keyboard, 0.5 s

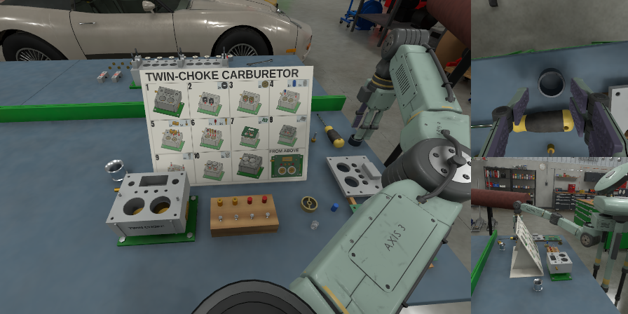R 403 399 534, 0 100 0, -6 0 -100, 52. Base. Head 13 45. Camera 1318, 0 70 71, 100 0 0

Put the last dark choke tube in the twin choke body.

> d5 f12 s2
